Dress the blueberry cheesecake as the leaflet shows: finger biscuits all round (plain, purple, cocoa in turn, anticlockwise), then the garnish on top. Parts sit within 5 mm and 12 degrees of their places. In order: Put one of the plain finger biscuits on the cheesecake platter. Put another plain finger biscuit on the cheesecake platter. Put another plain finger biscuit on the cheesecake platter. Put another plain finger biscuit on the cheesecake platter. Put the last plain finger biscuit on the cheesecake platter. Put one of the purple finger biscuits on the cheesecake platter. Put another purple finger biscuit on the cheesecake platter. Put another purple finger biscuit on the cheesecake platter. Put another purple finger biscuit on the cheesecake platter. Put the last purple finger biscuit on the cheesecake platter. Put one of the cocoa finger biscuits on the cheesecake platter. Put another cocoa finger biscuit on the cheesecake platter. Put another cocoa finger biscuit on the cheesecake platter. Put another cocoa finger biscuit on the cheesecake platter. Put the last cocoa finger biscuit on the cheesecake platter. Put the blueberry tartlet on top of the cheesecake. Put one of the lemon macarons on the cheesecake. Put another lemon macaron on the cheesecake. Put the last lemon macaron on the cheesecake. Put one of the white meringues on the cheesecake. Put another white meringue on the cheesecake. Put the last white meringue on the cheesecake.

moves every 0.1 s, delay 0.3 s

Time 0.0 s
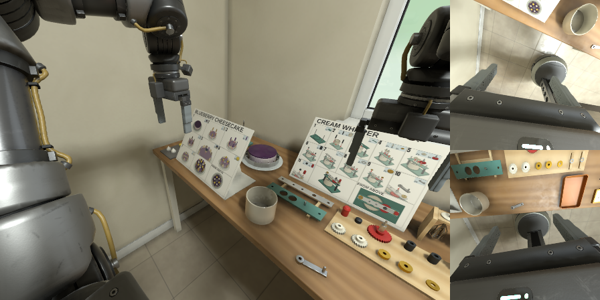C528 R578548320500600500577500436110e568481246 L465544371500600500577500436110e427479319

hold
R500497500 L500497500
R500491500e500492500 L500491500e500492500
R500483500e500483500 L500483500e500483500
R500475499e500476500 L500475499e501476499
R500472499e499476499 L500472499e503474498
R500473499e499477499 L500473499e503475498
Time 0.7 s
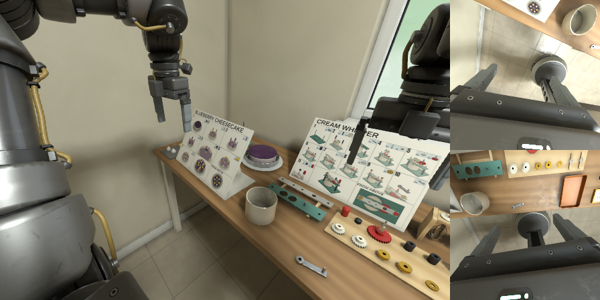C528 R578548320500600500577500436110e567481246 L465543371500600500577500436110e428479319

R500477500e499477500 L500476500e501477500
R500479500e500478500 L500479500e499478501
R500478500e500477500 L500478500e500478501
R500478500e501478500 L500478500e500478500
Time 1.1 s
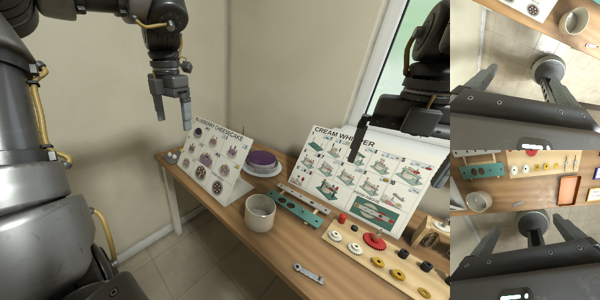C528 R578546320500600500577500436110e567482246 L465542371500600500577500436110e429479318

R500480499e501478500 L500480500e498479501
R501487500e503481501 L500487500e495484503
R500494500
hold
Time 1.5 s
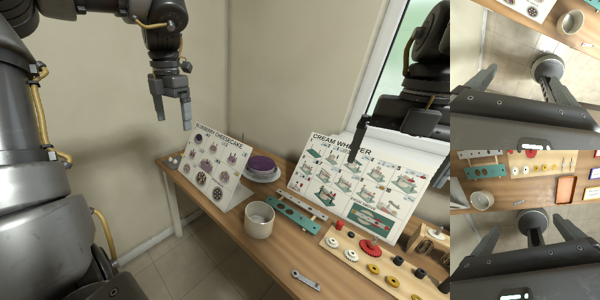C528 R578547320500600500577500436110e567481246 L465543371500600500577500436110e428478319

R500500500
hold
hold
hold
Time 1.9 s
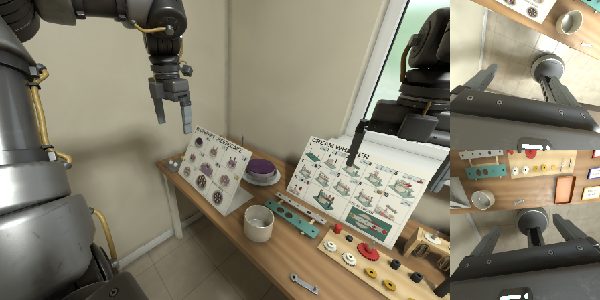C528 R578549320500600500577500436110e568481246 L465544371500600500577500436110e427479319

B500500498
B501500493
B502500486
B503500480
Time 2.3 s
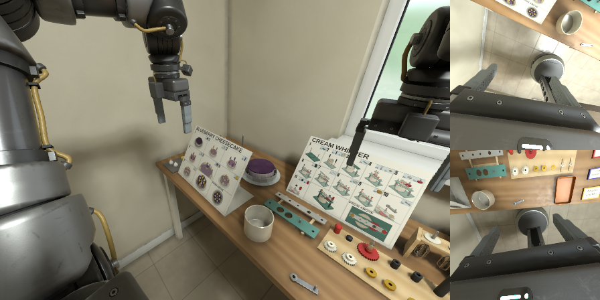C528 R578548320500600500577500436110e568481246 L465544371500600500577500436110e427479319

L503499499 B503500474
B504500468
B504500462
R501500499 B505500456
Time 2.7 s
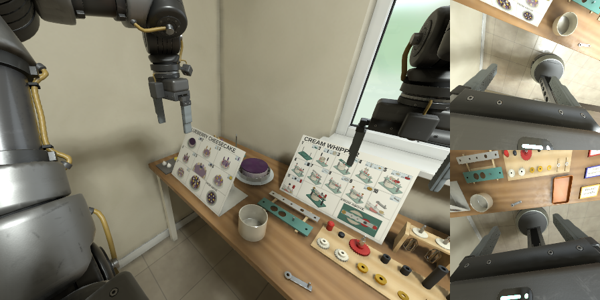C528 R578548320500600500577500436110e568481246 L465544371500600500577500436110e427479319

L501500500 B506500451
B507500447
B507500442
B508500436
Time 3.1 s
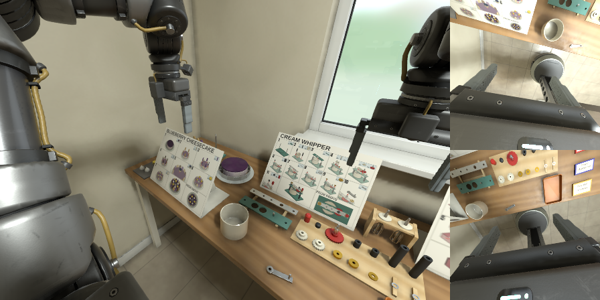C528 R578548320500600500577500436110e568481246 L465544371500600500577500436110e428479319

B508499432
R501499499 L501499500 B509499428
B509499426
B510499424
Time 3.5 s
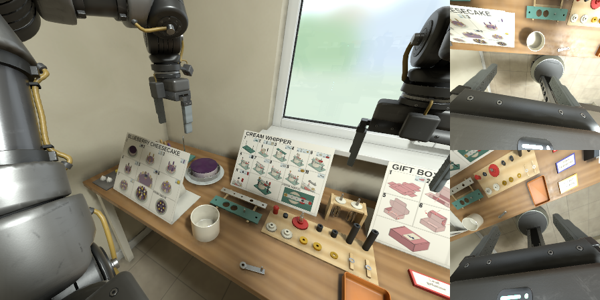C528 R578548320500600500577500436110e568481246 L466544371500600500577500436110e428479319

R500500499 B510499419
B510499417
L501499499 B511499415
B511499414
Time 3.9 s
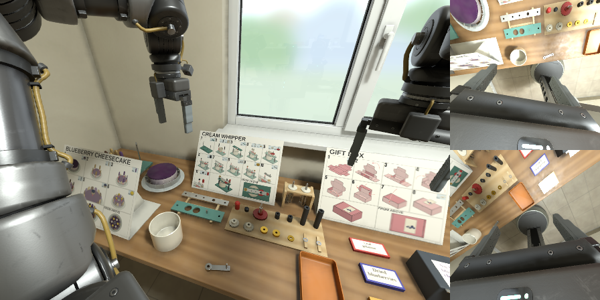C528 R578548320500600500577500436110e567481247 L466544371500600500577500436110e425479317

B511499412
B511499412
B511499412
B510499413
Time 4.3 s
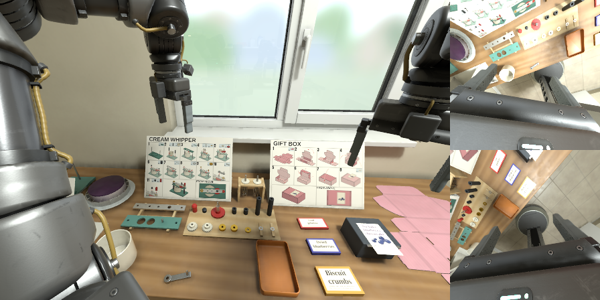C528 R578548320500600500577500436110e568481245 L466544371500600500577500436110e428479319

L500500499 B510499413
B511499414
B511499415
B510499418
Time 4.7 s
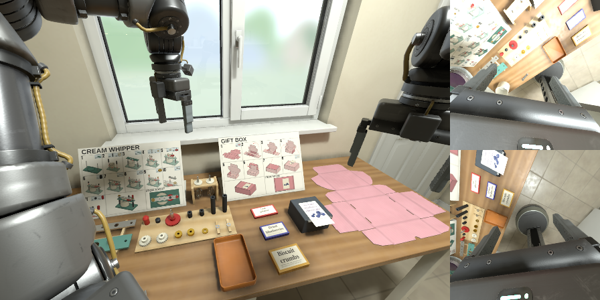C528 R578548320500600500577500436110e568481246 L466544371500600500577500436110e428479319

B509499422
B509499424
B509499427
B509499430
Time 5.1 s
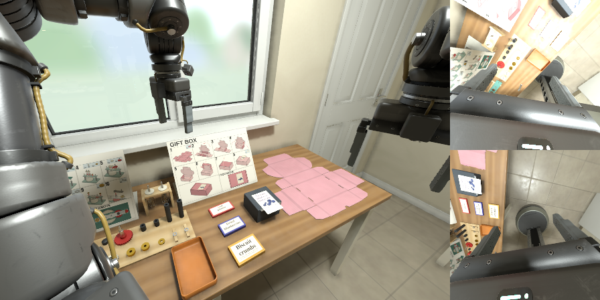C528 R578549320500600500577500436110e566481247 L466544371500600500577500436110e424479317

B508499434
B508499440
B507499444
L499499499 B506499449
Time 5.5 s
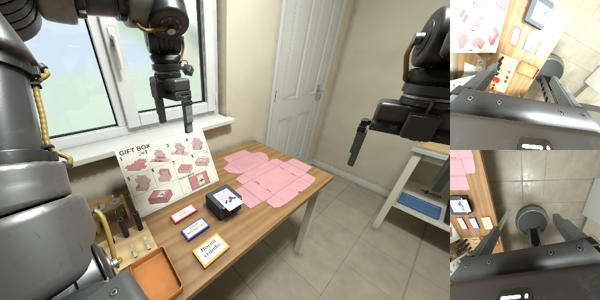C528 R578548320500600500577500436110e568481245 L466544371500600500577500436110e428479319

B505499454
R499499500 L498499499 B505499459
B504499465
B504499471
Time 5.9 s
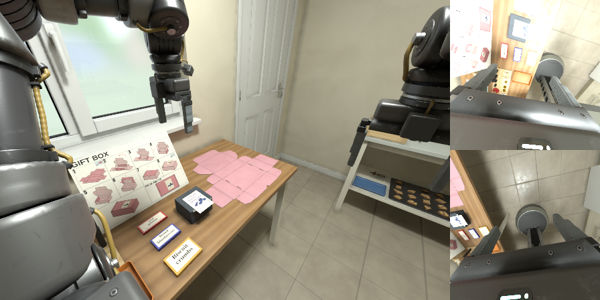C528 R578548320500600500577500436110e567481247 L466544371500600500577500436110e426479318

R499500500 B503499477
B502500483
L498500499 B501500489
L498500499 B500500494
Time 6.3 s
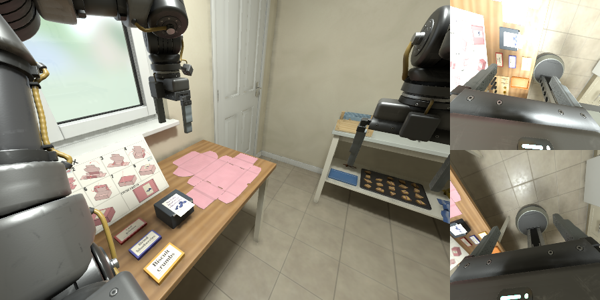C528 R578548320500600500577500436110e568481246 L465544371500600500577500436110e428479319

R499500500 B497500498
B491500500
B484500501
R498498498 B478500500
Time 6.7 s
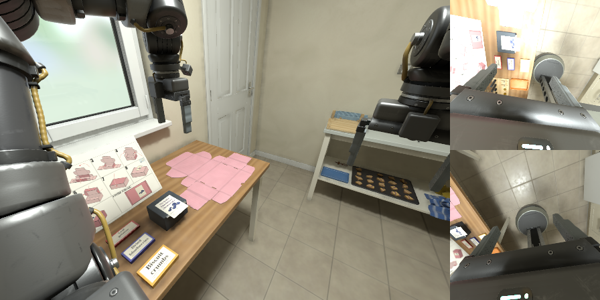C528 R578548320500600500577500436110e568481246 L465544371500600500577500436110e427479319

B471500499
B465500498
B458500499
B453500500
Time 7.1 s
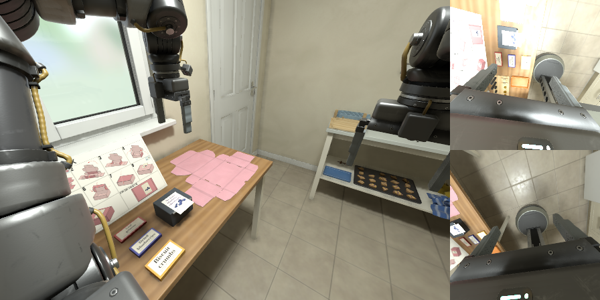C528 R578548320500600500577500436110e568481247 L465544371500600500577500436110e428479320

B448500501
B443500501
B438500502
B435500502
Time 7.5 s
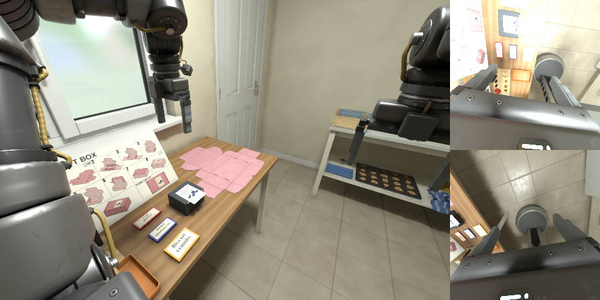C528 R578548320500600500577500436110e567481246 L465544371500600500577500436110e427479319

B431500502
B428500503
B426500503
B426500504
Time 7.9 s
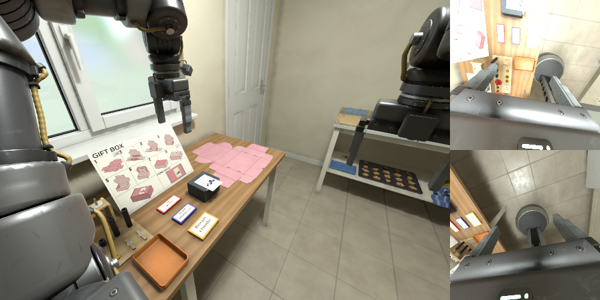C528 R578548320500600500577500436110e567481246 L465544371500600500577500436110e427479319

B425500504
B424500504
B425500504
B427500504
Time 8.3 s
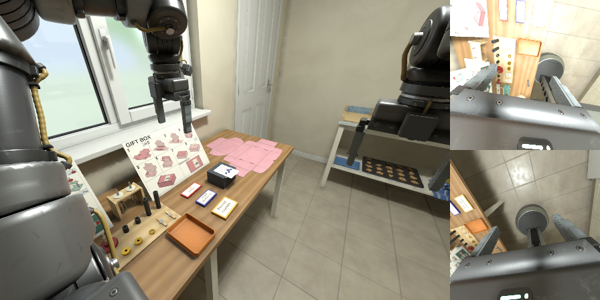C528 R578548320500600500577500436110e568481246 L465544371500600500577500436110e427479319

B429500504
B430500504
B433500504
B438500503
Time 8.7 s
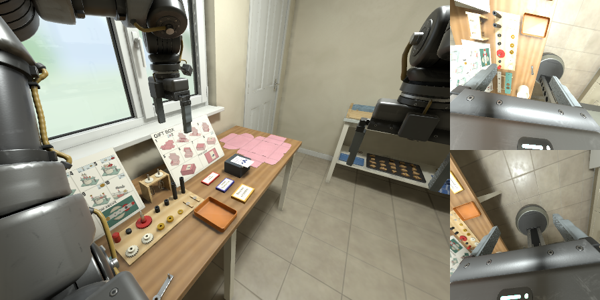C528 R578548320500600500577500436110e568481246 L465544371500600500577500436110e428479319

B442500503
B447500503
B452500503
B457500502
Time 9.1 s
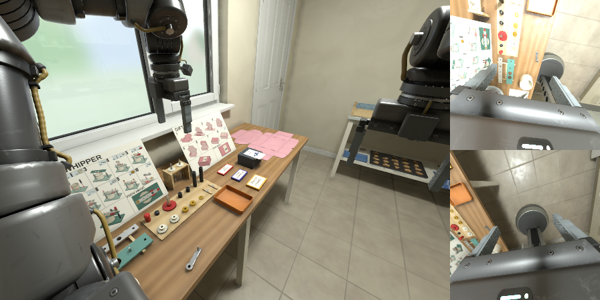C527 R578548320500600500577500436110e568481246 L465544371500600500577500436110e428479320

B463500502
B470500502
B477500501
B484500501
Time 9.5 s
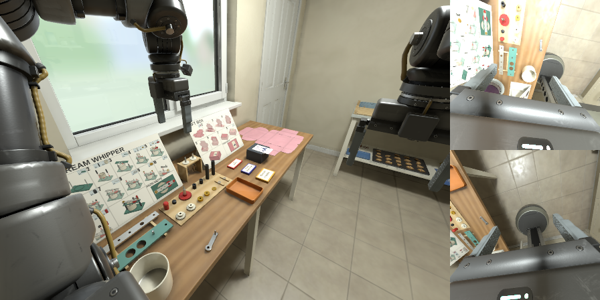C527 R578548320500600500577500436110e568481246 L465544371500600500577500436110e428479320

L502501502 B490500500
B496500502
B500500509
B501500522
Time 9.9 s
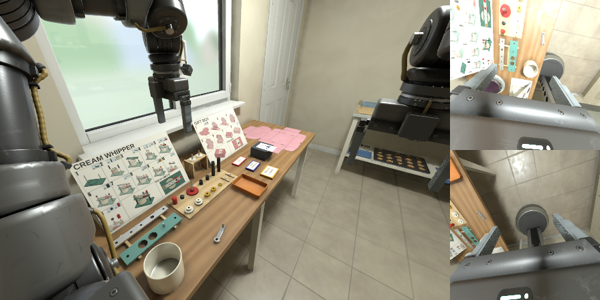C528 R578548320500600500577500436110e568481247 L465544371500600500577500436110e428479320

B502500535
R497500500 L497500500 B502500547
B503500557
R498500501 L498500499 B503500567
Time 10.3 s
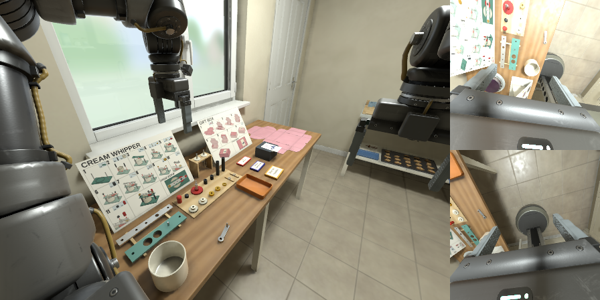C528 R578548320500600500577500436110e567481246 L465544371500600500577500436110e427479319

B503500573
L499500500 B503500576
B504500578
B504500578
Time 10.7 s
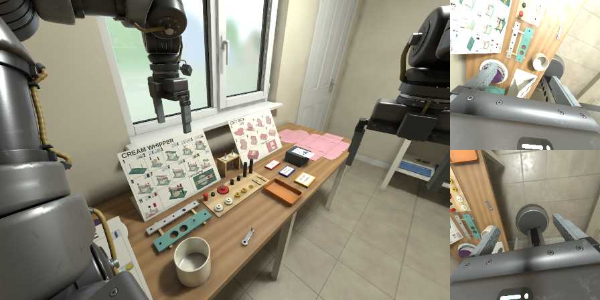C528 R578548321500600500577500436110e568481244 L465544371500600500577500436110e430479321

B503500575
B503500570
B503500561
B502500554
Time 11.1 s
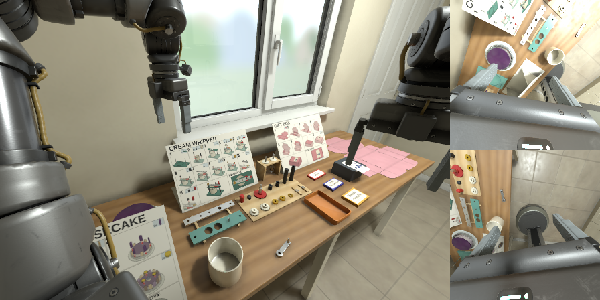C528 R578548321500600500577500436110e567482246 L465544371500600500577500436110e427479319

B502500542
L502499499 B501500529
R502500499 B501500515
R503500498 L503499499
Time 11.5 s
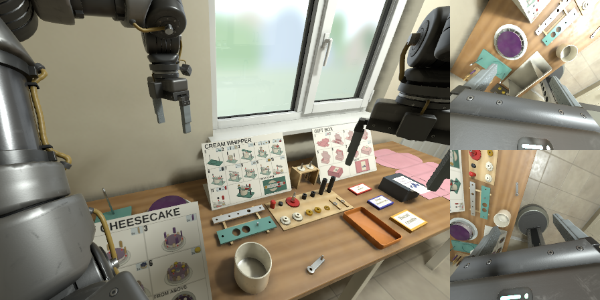C528 R578548321500600500577500436110e568482245 L465544371500600500577500436110e429479320

hold
L502500500
hold
hold
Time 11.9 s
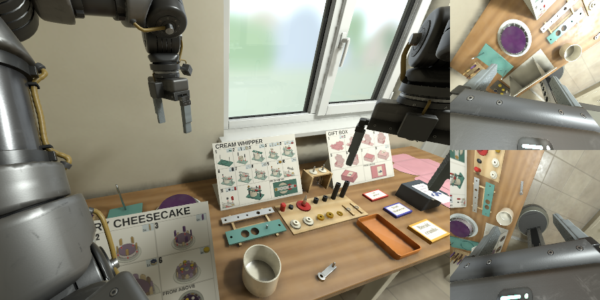C528 R578548320500600500577500436110e567481246 L465544371500600500577500436110e427479319

hold
hold
hold
L491510500500504500460e492501497
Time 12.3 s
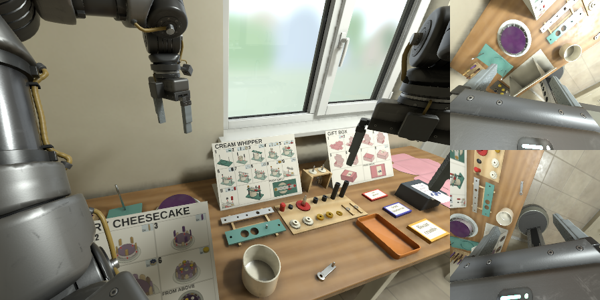C528 R578548320500600500577500436110e568481246 L465544371500600500577500436110e428479319

L481521500500510500460e481505497
L472532500500522500460e471511499
L469535500500533500500
L467536500500539500500
L468535500500541500500
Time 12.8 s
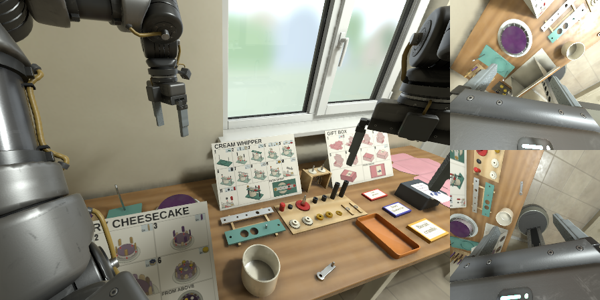C528 R578549320500600500577500436110e567481246 L461549371500600500571500429110e421481319

L468534499500541500460
L467534499500541500460
L467532499500541500460
L467532499501541500460
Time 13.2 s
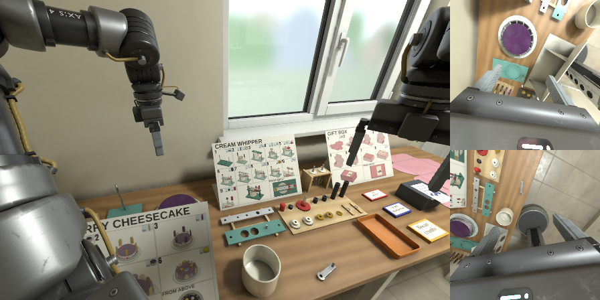C528 R578549320500600500577500436110e568481246 L448564371500600500525500403079e409488319

L466532499501541501467
L465531498501541501500
L464530498500541501500
L464529498500541500500
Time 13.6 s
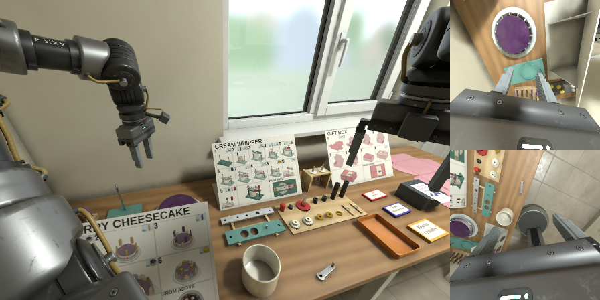C528 R578549320500600500577500436110e568481246 L435577370501600500470500405033e399495318

L463528498500541500500e481517494
L462527497500541500500
L461526496501541501500
L460524496501541501500
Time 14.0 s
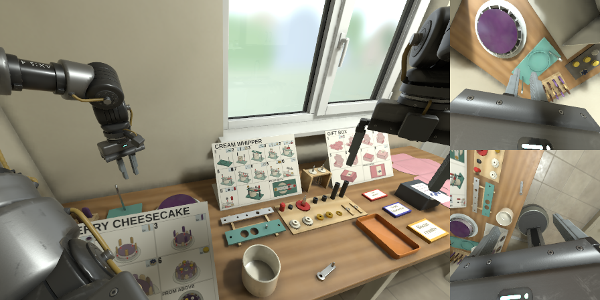C528 R578549320500600500577500436110e568481246 L421589370501600500424500436022e392501316

L459522495500541501500
L458520495500542500500
L457517494500542500500
L456514493501541500500
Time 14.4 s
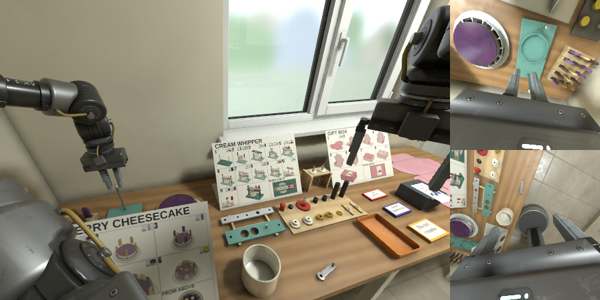C528 R578548320500600500577500436110e568481246 L405599368500600500401500486022e387505313

L455511492501541501500
L454507491500542501500
L454503490500542500500
L454500489500542500500
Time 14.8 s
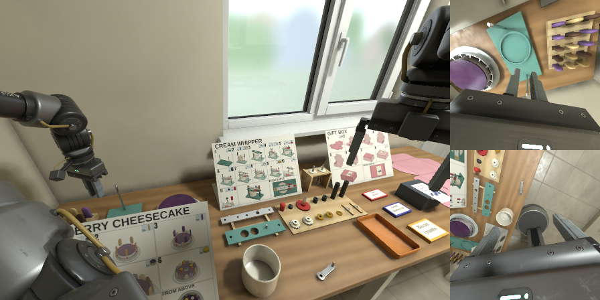C528 R578548320500600500577500436110e568481246 L390605366501600500406501535022e385506310

L454499487500541500500
L454500487501539501500e504495501
L461508489501529500500e500502504
L471515492500517500500
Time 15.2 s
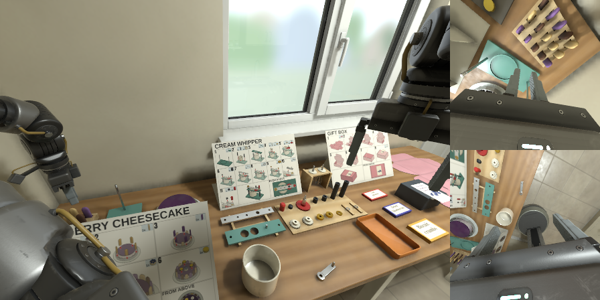C528 R578548320500600500577500436110e568481246 L370607362500600500445501584022e385504308

L484514496500507500500
hold
hold
hold
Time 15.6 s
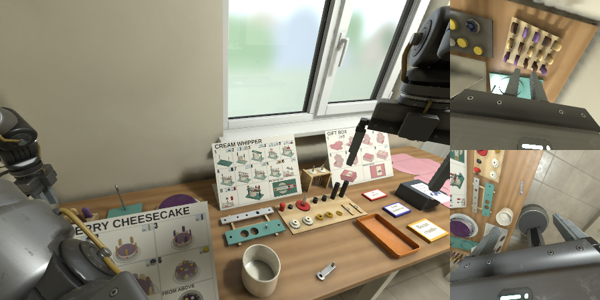C528 R578548320500600500577500436110e568481246 L356611358501600500477500597022e384506310

hold
hold
L496503510499501500500
L493507520499503500500
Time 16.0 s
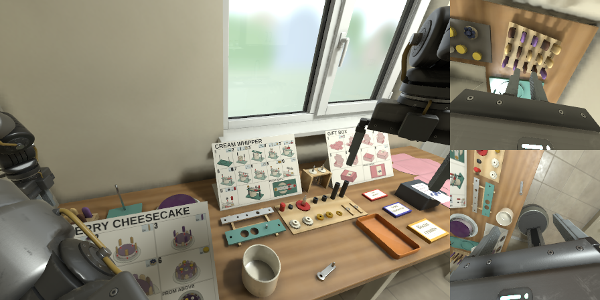C528 R578548320500600500577500436110e568481246 L355612358500600500478500598022e384506310

L491520527500504500500
L491534527500505500500
L493546519500505500500
L496550510500504501500
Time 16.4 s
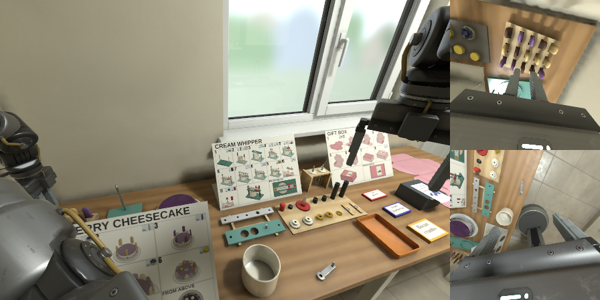C528 R578548320500600500577500436110e568481246 L353613363500600499480501598022e384511316

L499544503501503501500
L500532500
L500517500
hold
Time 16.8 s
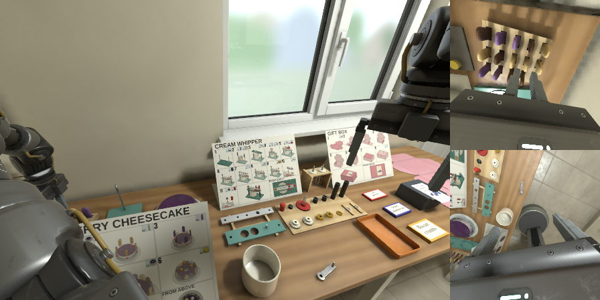C528 R578548320500600500577500436110e568481246 L351631369500600499486501599022e382525324

hold
L501499500500500500488
hold
hold
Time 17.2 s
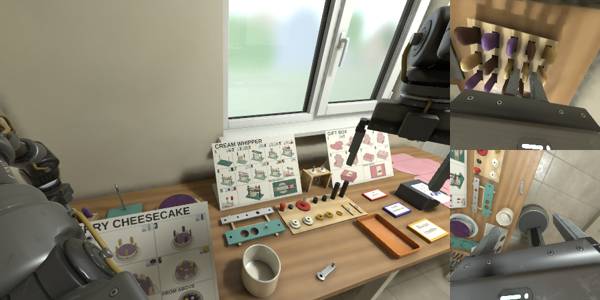C528 R578548320500600500577500436110e568481246 L351638369500600500487500599022e381528325

hold
L500497500
L500486500
L500471500500499500500
L500456499500494500500e504473488
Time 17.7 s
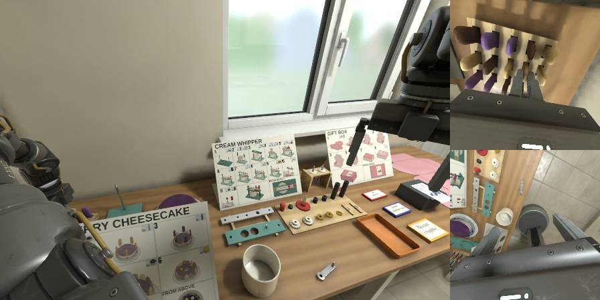C528 R578548320500600500577500436110e568481246 L351638369500600500487500599011e381528325

L503448499500488500500
L516453499500483500500
L530465499500481500500
L542480500500480500500
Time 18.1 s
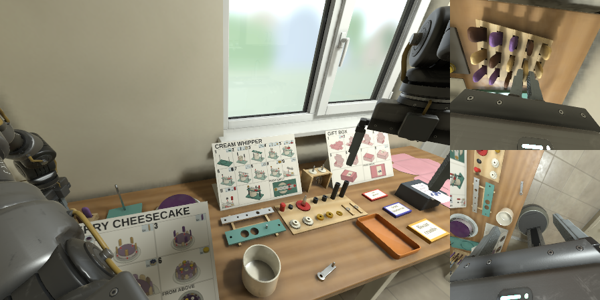C528 R578548320500600500577500436110e568481246 L351625369500600500482500598011e383519321

L547490501500480500500
L550497503499479499500
L550499504499479499500
L550500505500480499500
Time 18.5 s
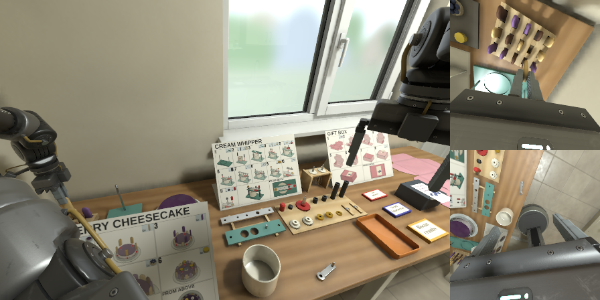C528 R578549320500600500577500436110e568481246 L363613369499600500457500591011e385510316

L550500506500480500500
L550500508500479500500
L549500509500479500500
L549500510500479499500
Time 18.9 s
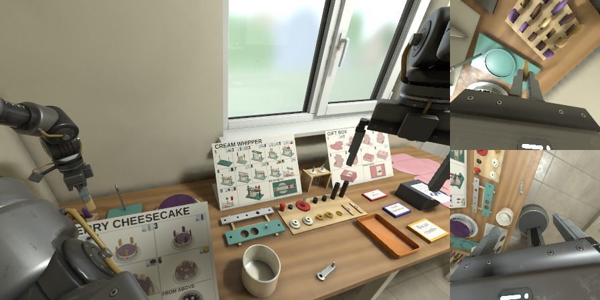C528 R578549320500600500577500436110e568481246 L380613371500600500437500577011e386509316

L549500511500479499500
L549500511500480500500
L549500512500480500500
L549500512500479500500
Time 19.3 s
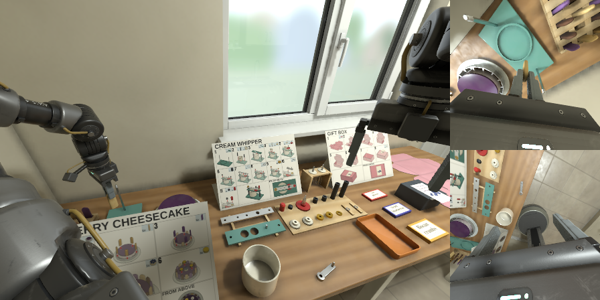C528 R578549320500600500577500436110e568481246 L402613375500600500415500553011e388512323

L548500513500479500500
L548500513500479500500
L548500513500479499500
L549500513500479499500
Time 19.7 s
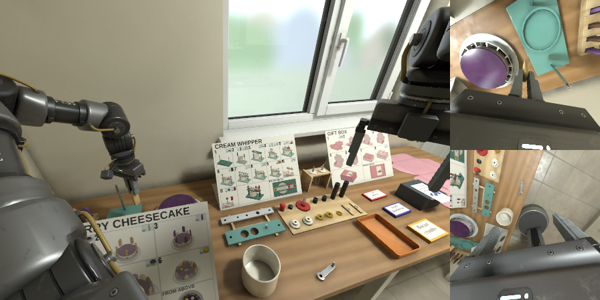C528 R578549320500600500577500436110e568481246 L421613380500600500404500527011e394516333

L549499513500480499500
L549499512500480499500
L550499512501479499500
L550500512501479500500
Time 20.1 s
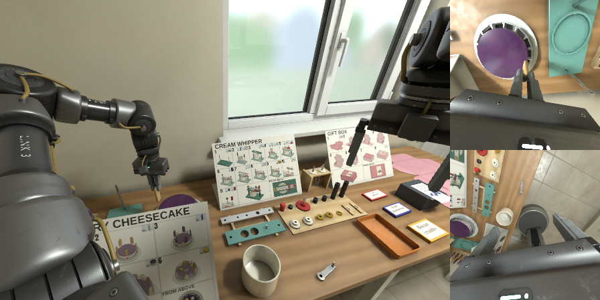C528 R578549320500600500577500436110e568481246 L438613385500600500400500502011e402517341

L549501512500481500500
L543506510500486499500
L534511507500492499500
L519509503
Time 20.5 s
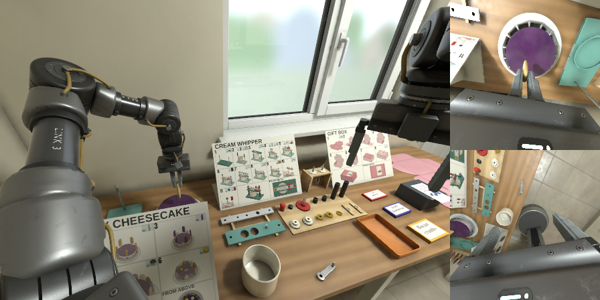C528 R578549320500600500577500436110e568481246 L457613390500600500403500474011e418515350

hold
L500500500
hold
hold
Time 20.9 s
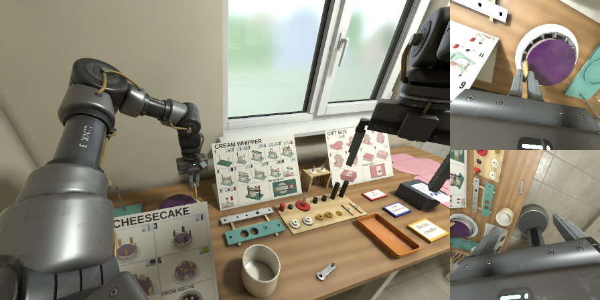C528 R578549320500600500577500436110e567481246 L471616393500600499408500462011e431516355

L500510500500499500500
L500521500
L499531500
L500533501
